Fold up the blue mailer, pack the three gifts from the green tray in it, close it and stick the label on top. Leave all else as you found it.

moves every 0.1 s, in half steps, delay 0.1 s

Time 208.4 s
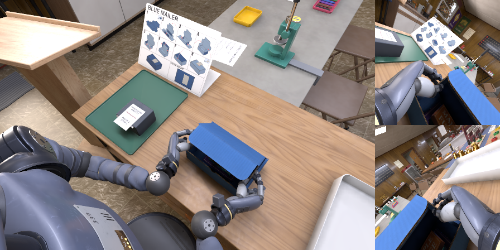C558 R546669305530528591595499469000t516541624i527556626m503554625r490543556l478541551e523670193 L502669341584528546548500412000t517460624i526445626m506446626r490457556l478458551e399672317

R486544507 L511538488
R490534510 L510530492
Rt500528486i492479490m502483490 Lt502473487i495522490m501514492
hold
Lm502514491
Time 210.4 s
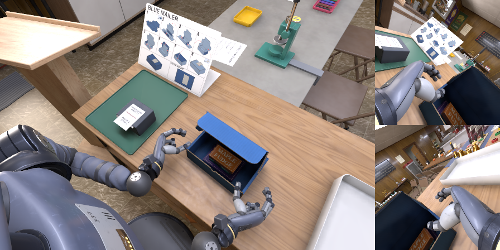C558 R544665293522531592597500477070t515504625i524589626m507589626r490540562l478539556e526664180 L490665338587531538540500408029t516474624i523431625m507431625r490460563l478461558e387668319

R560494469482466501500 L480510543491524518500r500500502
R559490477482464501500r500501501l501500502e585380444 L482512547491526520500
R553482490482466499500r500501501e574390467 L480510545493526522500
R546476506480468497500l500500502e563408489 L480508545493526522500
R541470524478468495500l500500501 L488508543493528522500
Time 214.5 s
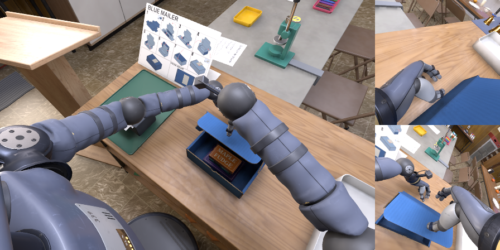C558 R532633334495600494564508576073t515503625i524591626m507591626r490540566l479539560e563598251 L550687355518562424418467453028t516474624i523431625m506431625r490460566l479461559e447640351

R498512500494500506500e498498504 L494498496500502500500
R496526500487500511500 L488500491500504500500
R494532500485502513500 L488500489
R494536496487502511500 L490500492
R481542481500502500500 L494500494
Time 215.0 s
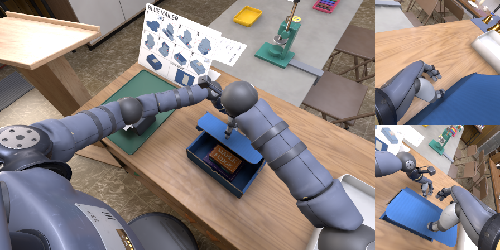C558 R531639333487598485564520574073t515503625i524591626m507591626r490540566l479539560e562600253 L548687353517562424417467455028t516474624i523431625m506431625r490460566l479461559e444641352

R466552462515500485500
R462560456521500481500
R468562462521500481500
R479562475519500483500e503532484
R483568483517500485500i500498500m500499500
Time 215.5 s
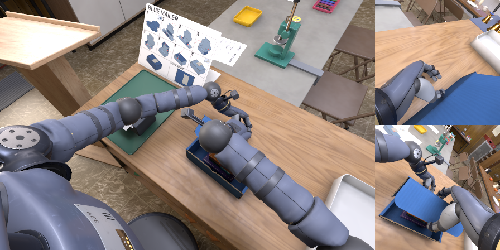C558 R525652326502600503565496576078t515502624i524594625m507595625r490540566l479539560e564608247 L547687352517562424417467455028t516474624i523431625m506431625r490460566l479461559e444641352

R490576490510500490500t500508501i500495501m500496500r500500499l500500499
R498582498508500496500t501511501i500494501m500496500r500500497l500500498
R514556511504500498500i500496501l501500497 Lt499501500
R515542515t500509500r500501499
R513530515i500499500r500501500l501501498
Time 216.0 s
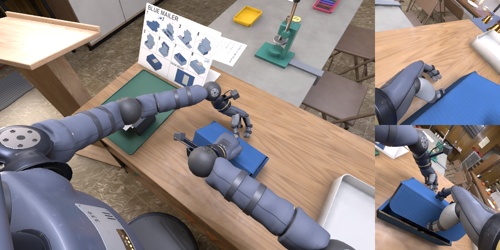C558 R524666326509599510564487575072t515503625i524590626m507591625r490540562l479539557e563617246 L548687353517562424417467455027t515473624i523431625m506431625r490460566l479461559e444641352

R513524513498500504500 Lt499502501
R510524506500500500500t500506500i500497500r500500499 Lt500503501
R504522500504500496500t501506500i500498500r500500499l500500499e498506498 Lt500504501
R498522496506500494500r500500498l500500498
R496522494506502494500t501505500i500499500r500501498
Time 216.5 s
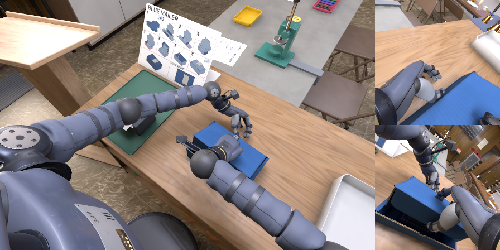C558 R525670326511598514564482575072t515504624i524590625m507592625r490541561l479540555e563618245 L547687353517562424417467455027t515474624i523431625m506431625r490460566l479461559e444641352

R494520492504502494500t500503500i499500500m499500500 Lt499504500
R492518490504500496500t500502500
R496514492i500499500m499499500r500500501l500500501 Lt499504500
R500510496498500500500r500499502l500500502
Rt501507501i500495501m500494500
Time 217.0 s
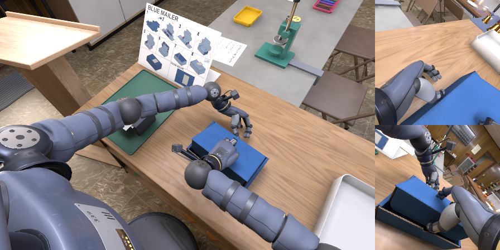C558 R523672325515597519563476574079t515501624i524594625m506595625r490541561l478540555e562621245 L548687352517562424417467455029t515475624i523431625m506431625r490460566l479461559e444641352

Rt501508501i500494501r500500499l501500499
Rt501507501i500495501m500495501 Lt500503501
R500506498494502504500t500502500i500498500m500498500r500500499l500500499
R498506494488502509500t500499500i500501500m500501500r500500501l500500501
R496506492483500513500t500497500i500502500m500502500
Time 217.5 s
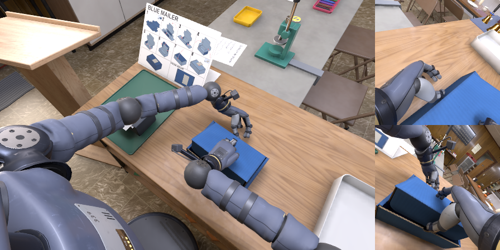C558 R523672324514598517564478574080t515501624i524595625m507597625r490541560l479540554e562621245 L548687353517562424417467455029t515476625i523431625m506431625r490460566l479461559e444641352

R496506490481500515500t500497500i500502500m500502500l500500501
R493506488479500517500t500496499i500502500m500502500 Lt499502500
R493504488479500517500t500489499i499508500m499507501r500500502l500500502e504488502
R493502488479500517500t500490499i499508499m499505501
R492502490481500515500i499504499m499503501 Lt499500500
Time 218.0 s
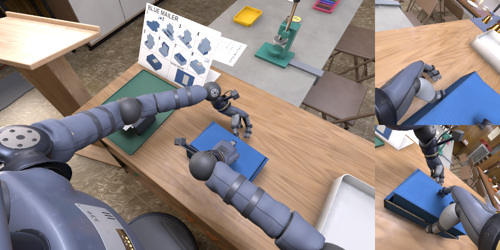C558 R521673321501600502565498576096t515492624i524605624m507607624r490541562l478540556e563619245 L548687353517562424417467455030t515476625i523431625m506431625r490460566l479461559e444641352

R494506492485502513500m499499501r500500502l500500502
R494510492489502512500m499496502 Lt500501500
R494510490490500510500m499494502r500500502 Lt501499500
R494512490490500508500m499492502l501499501
R494514492m499490502r500499501
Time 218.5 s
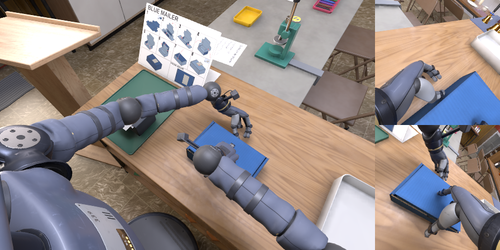C558 R519673319493599492565511576096t515488623i523604625m506613624r490541565l478540559e563619245 L548687353517562424417467455030t515476625i523431625m506431625r490460566l479461559e444641352

R494516496i501503499m499490502r500499501
Rm499491502
Rm500492501
R500504498i500502499m500493501
hold
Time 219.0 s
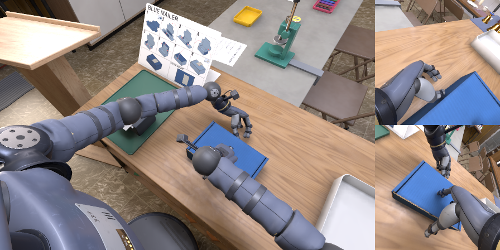C558 R518675318492599491565512575096t515488623i524605625m505605625r490540566l479539559e562620245 L548687353517562424417467455029t515476625i523431625m506431625r490460566l479461559e444641352

Rm501495501
Rm501496501
L500498500
R500498500e500490500 L500492500e500492502
R500484500m500497501e500478500 L500482500e500480502
R500468502m500499501e500466500 L500468500e500466500
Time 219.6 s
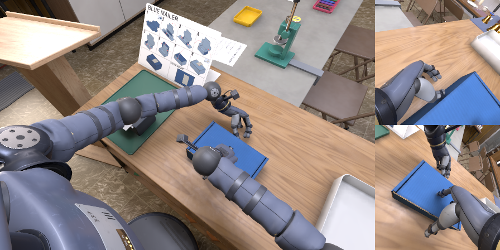C558 R518675318492599490565513575096t515488623i523602626m506603626r490540566l479539559e562620245 L548686352517562424417467455029t515476625i523431625m506431625r490460566l479461559e444641352

R502454500m500504500e500456500 L500454500e500458500
R500444500m500504499e502450500 L498444500e498454504
R500448500e502454500 L498450500e498456502
R500454500m500502499e500456500 L500454500e500456500
R500458500e500458500 L500458500e502456500
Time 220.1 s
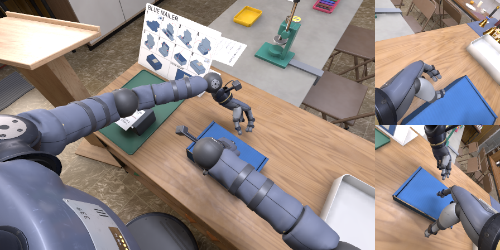C558 R518662318491599490565514575096t515488623i523602626m506606626r490540566l479539559e563606245 L547673353517562424417467455029t515476625i523431625m506431625r490460566l479461559e443628352

R500458500e500458500 L500458500e500456500
R500458500e500458500 L500458500e500458500
R500460500e500458500 L500460498e500460498
R500460500e500458500 L500458498e500458500
R500458500e500458500 L500458500e500458500
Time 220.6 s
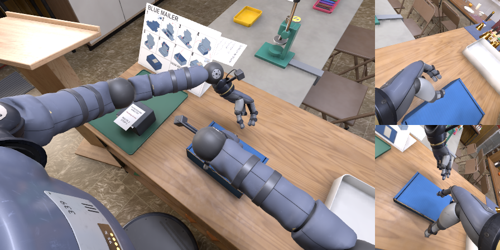C558 R518651318491599490565514575096t515488623i523602626m506606625r490540566l479539559e563595245 L548662353517562424417467455029t515476625i523431625m506431625r490460566l479461559e443616352

R500460500e500460500 L500460500e500458500
R500468500e498464498 L500470500e502462496
R500484500e498476498 L500484500e502474496
hold
hold
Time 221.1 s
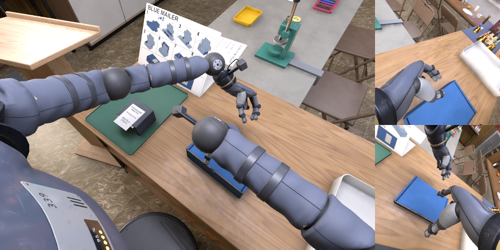C558 R518643318491599490565514575096t515488623i523602626m506606625r490540566l479539559e562587245 L547654353517562424417467455029t515476625i523431625m506431625r490460566l479461559e444608352

hold
hold
R500500498500498500500t500501500i500502499m500499500 L492498500502500500500i500499500m500499500
R510506500504488500500t500505501i500497500m500495500 L460498500512494499500t500503500i500496500m500496500
R522514503508478498500i500498500 L426500500522490495500
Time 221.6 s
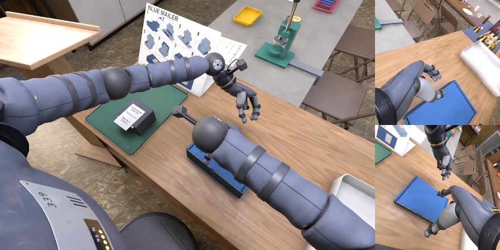C558 R518643318491599490564514575096t515488623i523601626m506606625r490540566l479539559e562587245 L547654353517563424417467455029t515476625i524431625m506431625r490460566l479461559e443609352

R530518505512472497500t500509501i501500499m500495500 L402500497528488493500
R532520508512468497500i501503498m500495500 L392500497532488492500
R534522506514466499500t500506500i501504498m500495500 L388502495532488492500
R536522506514466499500t500505500i500507498m500495500 L388500493532486492500
R536524506514468499500t500505500i500509498m500495500 L390500493532486492500
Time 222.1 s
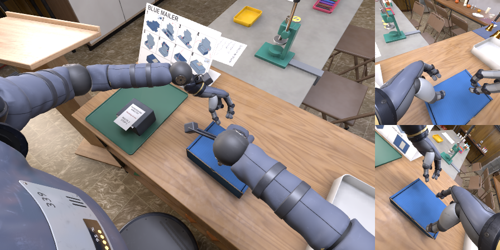C558 R527649320494600499540504592083t515499624i524595627m506598625r490540566l479539559e567588232 L520656353529580448423488438036t515479625i524427625m506427625r490460566l479461559e402610357

R536524508514468499500t500506500m500495500e512490465 L390502493532488494500
R536524508514466499500t500505500m500495500e510490468 L390504495532488494500
R536522508512466499500t500505500m500495500e507492474 L390504497534486492500
R534522506512468499500t500505500m500495500e507490480 L390504497534486492500
R534522506514468499500t500505500m500495500e507484488 L394504497532486494500
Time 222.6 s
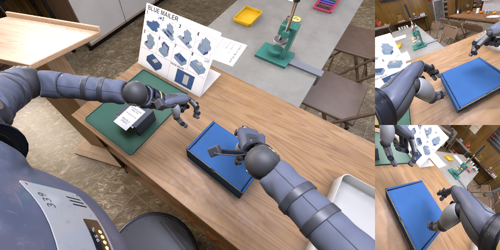C558 R535655322495600507513493599077t515506624i524604625m506591625r490540566l479539559e570586225 L493657352539589476431511429036t515479625i524427625m506427625r490460566l479461559e377606351

R534522506514468499500t500504500m500495500e506474500 L394506499532486494500e412458456
R532522508512468499500t500504500m500495500 L394506499532486494500e422448460
R528522509512468499500t500504500m500495500 L398508499532486494500e432450463
R528520509512472499500m500495500 L406508500530488493500
R534518510512474499500t500503500m500495500 L408508500528488493500
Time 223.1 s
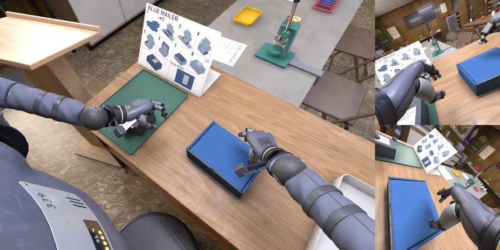C558 R543661325492598517483482597067t515512624i524604625m506583625r490540566l479539559e571577228 L466657352545589508441537428036t515479625i524427625m506427625r490460566l479461559e355594340

R540516508514472497500t500503500m500495500 L402508501530486495500
R540516506512470497500m500495500e480488549 L392510503534484494500e467464472
R520516499506478500500t500502500m500495500e493518512 L388512501536484494500e479470483
Rt500502500m500495500e498512502 L390510497536484494500e492478498
R500502496t500502500m500495500 L392510499534484494500e502492504
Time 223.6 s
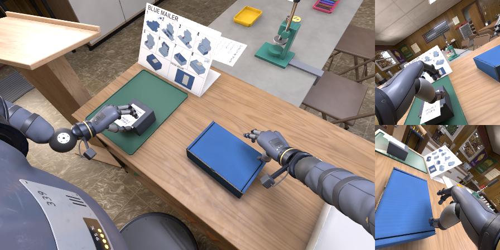C558 R552665327489596525461473588059t515516624i524604625m506576625r490540566l479539559e566565245 L439659352548580538452559436036t515479625i524427625m506427625r490460566l479461559e345583333

Rt500502500m500495500 L396516503532486494500e502506500
Rt500502500m500495500 L425536510524488495500e501534484
Rt500502500m500495500 L461554514516492497500e498554466
Rt500497500m500495500 L487548511
Rt500497500m500495500 L496526506504498500500
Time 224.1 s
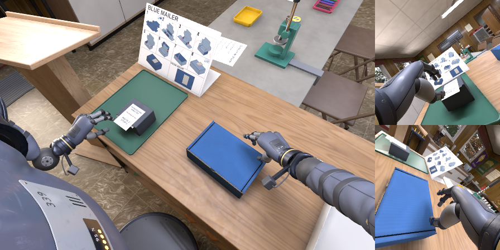C558 R552666327488596525460473588052t515519624i524604625m506567625r490540566l479539559e566565245 L418667354547565560461576448036t515479625i524427625m506427625r490460566l479461559e345589329

Rm500495500 L498510504
Rm500495500
Rt500499500m500495500
R500500500m500495500
Rm500495500
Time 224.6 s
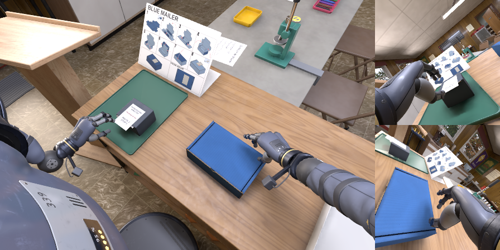C558 R552666327488596525460472588052t515515624i524604625m506561625r490540566l479539559e566565245 L418669354546564561462577449036t515479625i524427625m506427625r490460566l479461559e345591328

Rm500495500
Rm500495500
Rm500495500
Rt500504500i500496501m500499499
Rt501514498i500491502m500495497r500500498l500500498
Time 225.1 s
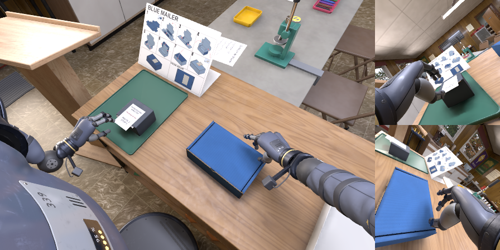C558 R552666327488596525460472588048t515515624i524604625m506552626r490540566l479539559e566565245 L418669354546564561462577449036t515479625i524427625m506427625r490460566l479461559e345591328

Rt500504500i500494500m500498500r499500500l500500501
Rt500503500i500496500l500500501
Rt499501501i500499499r500500501l500500501
Ri500496499
Rt500503500i500496500
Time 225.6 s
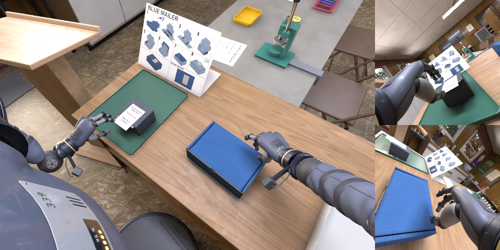C558 R552666327488596525460472588036t515522624i523596626m506550625r490540566l479539560e566565245 L418669354546564561462577449036t515479625i524427625m506427625r490460566l479461559e345591328

Rt500504500i500495500
Rt500504500i500494500
Rt500504500
Rt500504500i500495500
Rt500504500i500494500
